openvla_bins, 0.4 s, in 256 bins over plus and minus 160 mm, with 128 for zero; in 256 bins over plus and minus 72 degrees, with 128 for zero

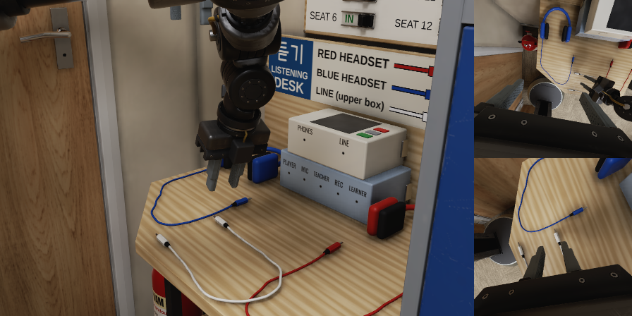R -25 41 872, -20 77 61, 89 -11 43, 32. L -89 -271 944, 0 93 36, 55 30 -78, 110. Camera 1166, 0 -93 -36

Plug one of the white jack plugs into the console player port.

128 137 140 131 121 124 75 128 128 128 128 128 128 255
